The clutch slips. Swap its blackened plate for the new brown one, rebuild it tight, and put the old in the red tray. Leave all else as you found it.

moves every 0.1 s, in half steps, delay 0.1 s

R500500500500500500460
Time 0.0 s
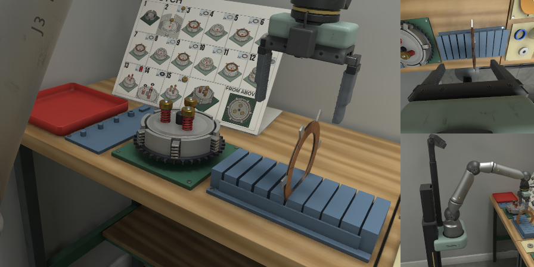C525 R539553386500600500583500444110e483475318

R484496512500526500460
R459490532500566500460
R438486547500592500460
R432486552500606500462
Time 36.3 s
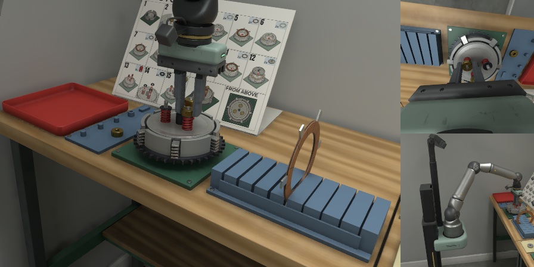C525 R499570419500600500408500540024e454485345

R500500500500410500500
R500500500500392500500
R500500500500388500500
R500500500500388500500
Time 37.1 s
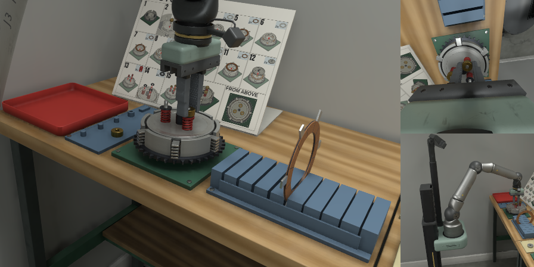C525 R499570419500600500448500414024e463483341

R500500500500390500500
R500500500500388500500
R500500500500388500500
R500500500500390500500
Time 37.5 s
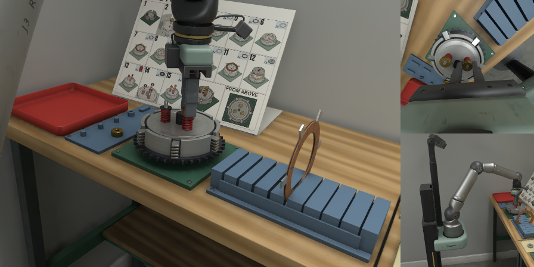C525 R499570419500600500531500405024e468482339

R500500500498390501500
R500500500498388501500
R500500500500388500500
R500500500500390500500
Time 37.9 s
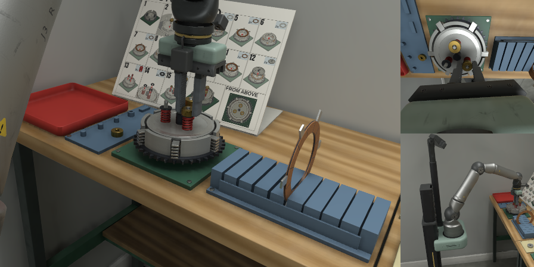C525 R499570419500600500593500462024e473482337

R500500500500390500500
R500500500500390500500e515500497
R500500500500388500500
R500500500500388500500
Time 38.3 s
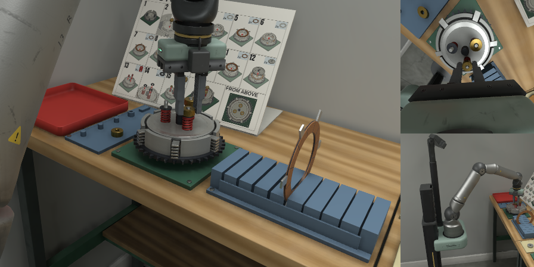C525 R499570419500600500589500545024e477482336

R500500500500390500500
R500500500500388500500
R500500500500388500500
R500500500500390500500
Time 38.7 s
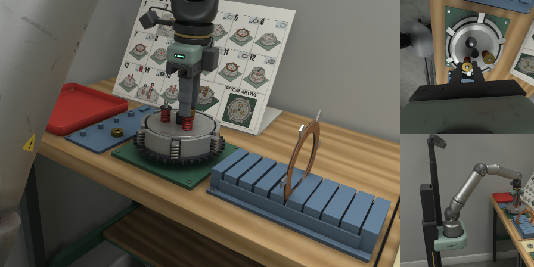C525 R499570419500600500524500597024e482482335

R500500500500390500500
R500500500500388500500
R500500500500388500500
R500500500500390500500
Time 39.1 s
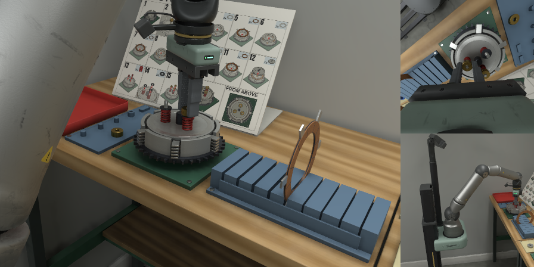C525 R499570419500600500442500581024e488484333

R500500500500398500500
R500500500500436500500
hold
hold
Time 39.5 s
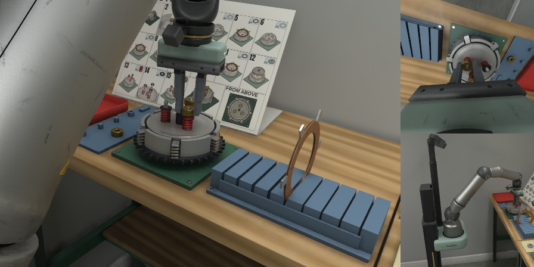C525 R499570419500600500403500525024e493486332

hold
R500500500500500500510
R500500500500500500508
hold
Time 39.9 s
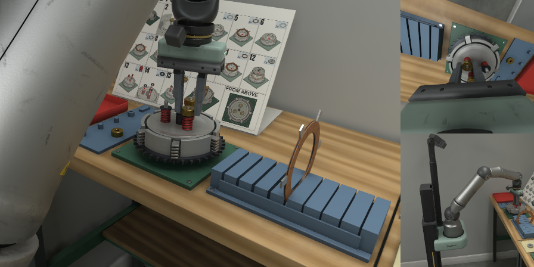C525 R499570419500600500403500523033e493486332

hold
R500500500500526500500
R500500500500572500500
R500500500500602500500
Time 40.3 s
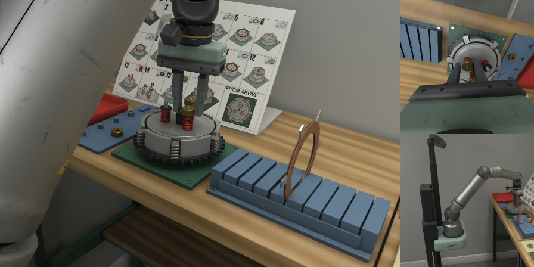C525 R499570419500600500408500539032e492485332

R500500500500610500500
R500500500500610500500
R500500500500610500500
R500500500498612501500
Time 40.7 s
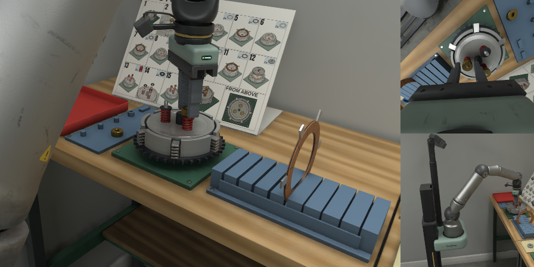C525 R499570419500600501468500595032e486483333

R500500500498612501500
R500500500500610500500
R500500500499610498500
R500500500499612498500
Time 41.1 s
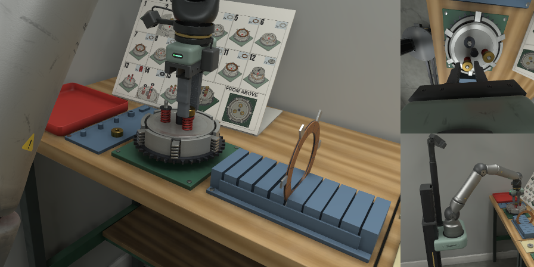C525 R499570419500600500551500586032e481482335

R500500500500612500500
R500500500500610500500
R501500502500610500500
R500500500500610500500
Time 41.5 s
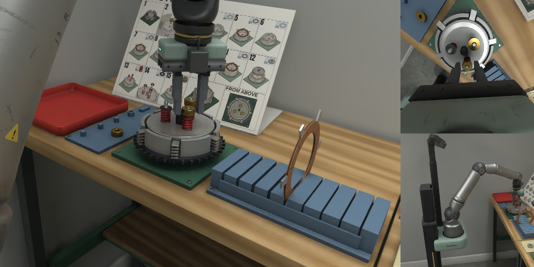C525 R499570419500600500598500517032e476482336

R500500500500612500500
R498500501500612500500
R500500500500610500500
R500500500500610500500
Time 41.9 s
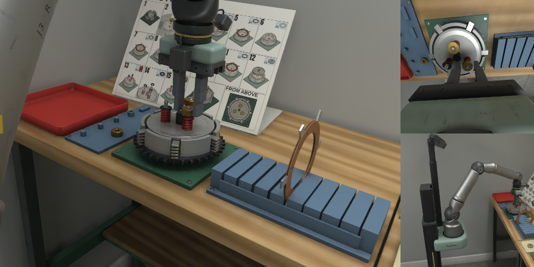C525 R499570419500600500577500436032e471482338

R500500500500612500500
R500500500500610500500
R500500500500610500500
R500502500500612500500
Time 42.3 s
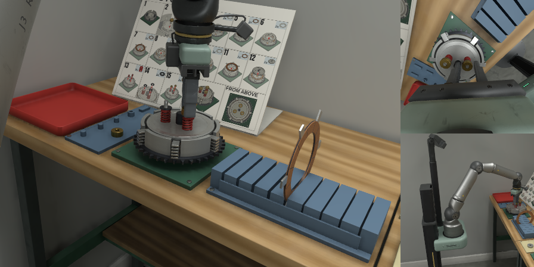C525 R499570419500600500503500400032e466482340

R500500500500612500500
R500500500500610500500
R500500500500610500500
R499500498500612500500
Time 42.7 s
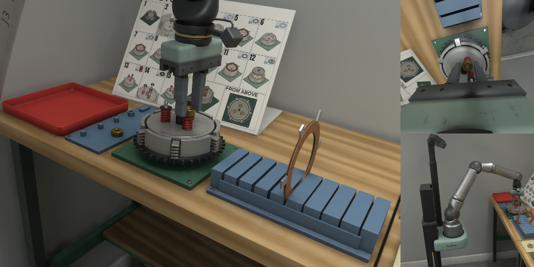C525 R499570419500600500426500433032e462483342

R500500500500612500500
R500500500500610500500
R500500500500610500500e469512515
R500500500500586500500
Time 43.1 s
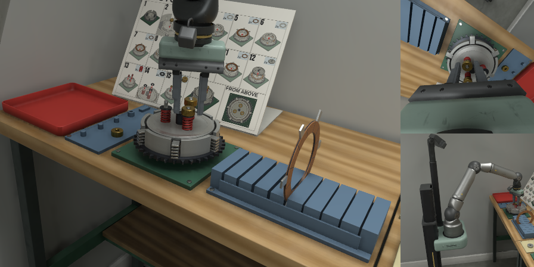C525 R499570419500600500401500513032e456484344

R498500501500540500500
hold
hold
hold
R500500500499500498468
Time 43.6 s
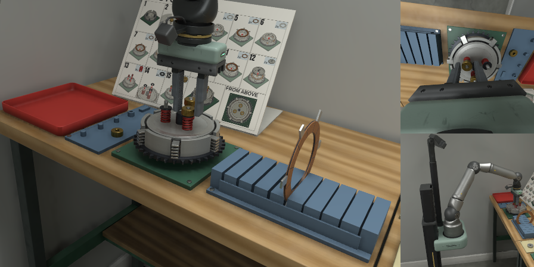C525 R499570419500600500408500540032e453485345

hold
hold
hold
R500500500500474500500
R500500500500428500500
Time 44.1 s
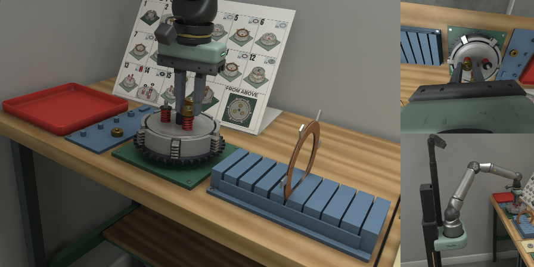C525 R499570419500600500409500540023e453485345

R500500500500398500500
R500500500500390500500
R500500500500390500500
R500500500500388500500
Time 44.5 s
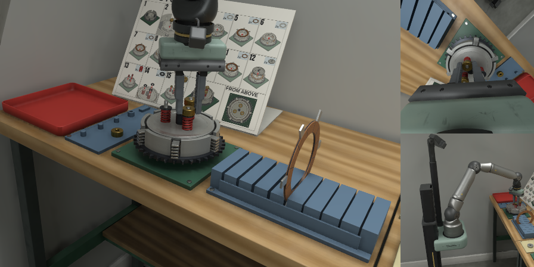C525 R499570419500600500404500473023e457484343

R500500500500388500500
R500500500500388500500
R500500500500390500500
R500500500500390500500
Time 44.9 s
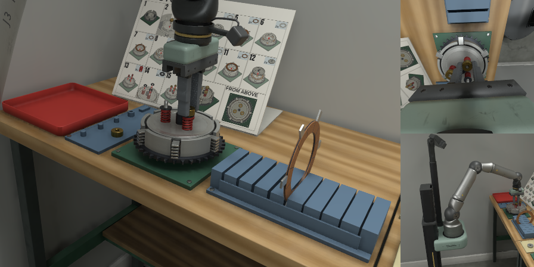C525 R499570419500600500458500409023e463482341

R500500500500390500500
R500500500500390500500
R500500500500388500500
R500500500500388500500
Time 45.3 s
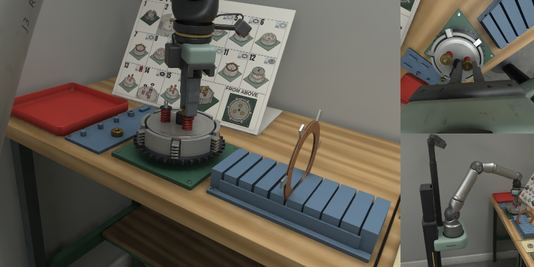C525 R499570419500600500541500409023e468482339

R500500500500388500500
R500500500500390500500
R500500500500390500500
R500500500500388500500
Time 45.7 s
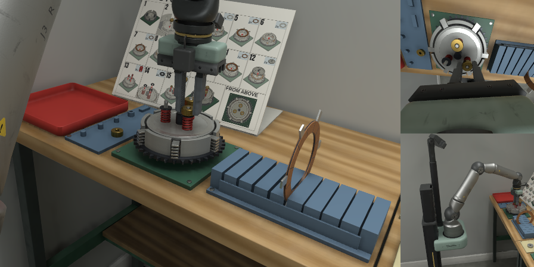C525 R499569419500600500596500472023e473482337

R500500500500388500500
R500500500500390500500
R500500500500390500500
R500500500500388500500
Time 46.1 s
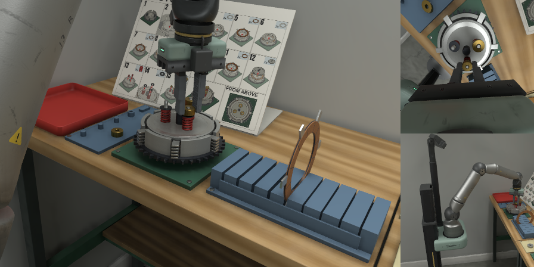C525 R499569419500600500584500554023e478482336

R500500500500388500500
R500500500500390500500
R500500500500390500500
R500500500500388500500
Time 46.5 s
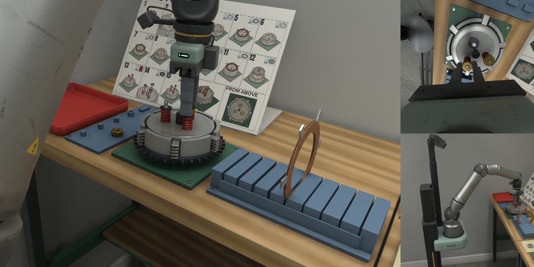C525 R499569419500600500513500599023e483483334

R500500500500388500500
R500500500500388500500
R500500500500390500500
R500500500500390500500
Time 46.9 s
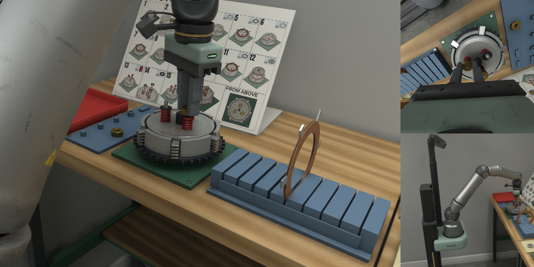C525 R499569419500600500433500575023e489484333

R500500500500414500500
R500500500500460500500
hold
hold
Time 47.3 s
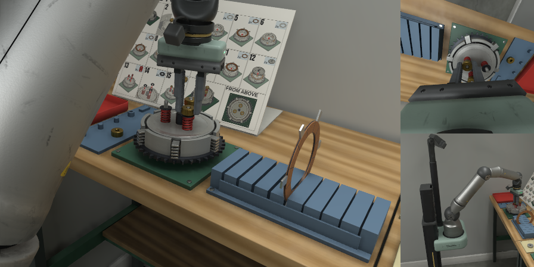C525 R499569419500600500403500524023e493486332

R500500500500500500510
R500500500500500500509
hold
hold
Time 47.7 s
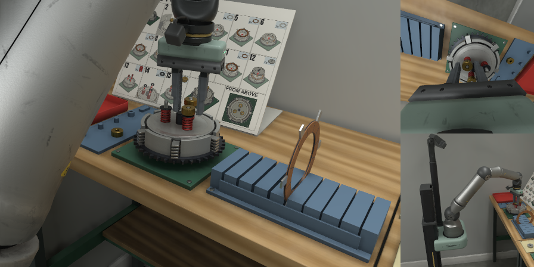C525 R499569419500600500403500523032e493486332

R500500500500508500500
R500500500500548500500
R498500501500590500500
R500500500500608500500
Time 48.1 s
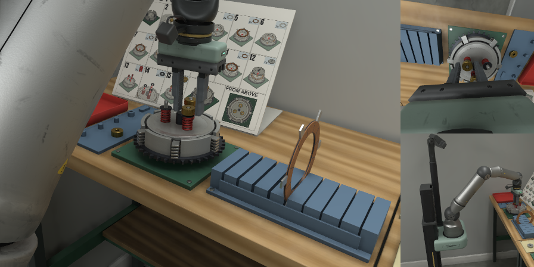C525 R499569419500600500412500547032e492485332

R500500500500612500500
R500500500500610500500
R500500500500610500500
R500500500500612500500
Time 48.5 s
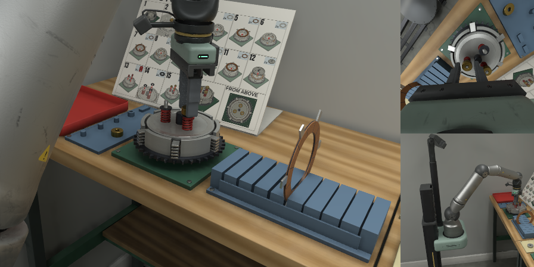C525 R499569419500600500478500598032e486484333

R500500500500612500500
R500500500500612500500
R500500500500610500500
R500500500500610500500
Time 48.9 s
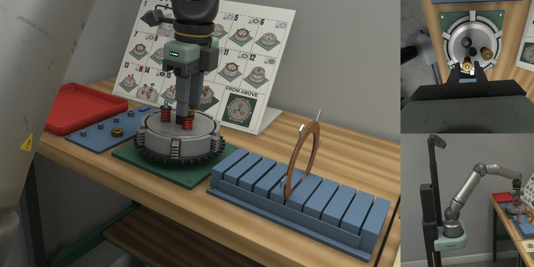C525 R499569419500600500560500580032e480482335

R500500500500612500500
R500500500498612501500
R500500500498610501500
R500500500499610498500
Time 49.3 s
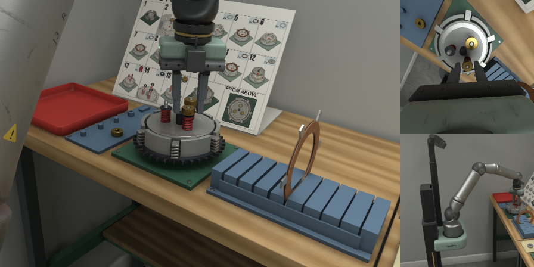C525 R499569419500600500600500506032e476482336

R500500500499610498500
R500500500500612500500
R502500499500612500500
R500500500500610500500
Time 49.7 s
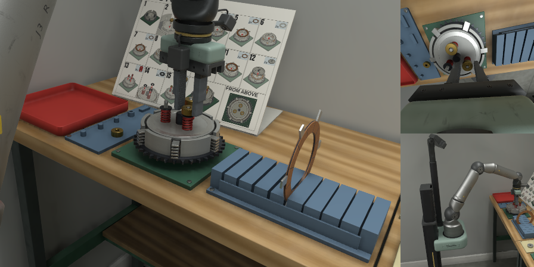C525 R499569419500600500570500428032e471482338

R500502500500610500500
R500502500500610500500
R500500500500612500500
R500500500500612500500
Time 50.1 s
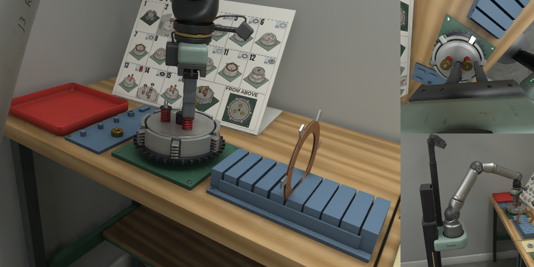C525 R499569419500600500492500400032e466482340

R500500500500610500500
R500500500500610500500e469506512
R500500500500612500500
R498500501499612498500
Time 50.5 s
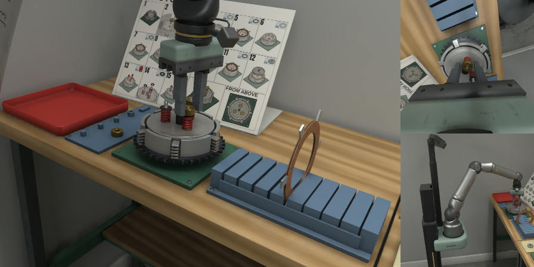C525 R499569419500600500419500441032e460483342

R500500500499610498500
R500500500500610500500
R502500499500604500500
R500500500500564500500
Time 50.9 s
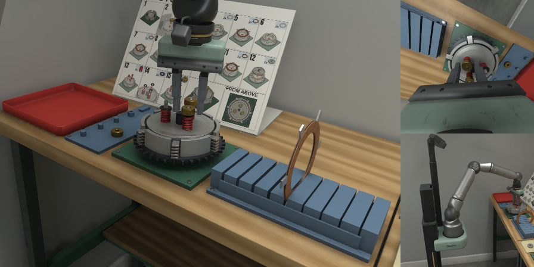C525 R499569419500600500403500523032e455485345

hold
hold
hold
R500500500500500500468
hold
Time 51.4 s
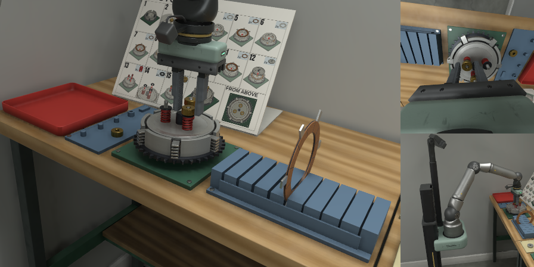C525 R499569419500600500408500540032e453485345

hold
hold
R500500500500492500500
R500500500500452500500
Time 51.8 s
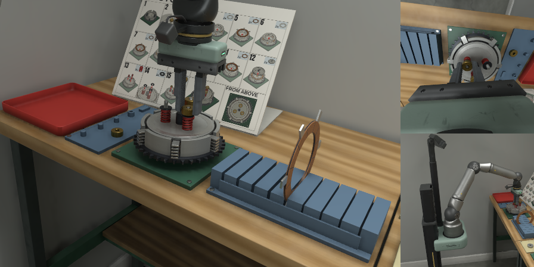C525 R499569419500600500408500540024e453485345

R500500500500410500500
R500500500500392500500
R500500500500388500500
R500500500500390500500
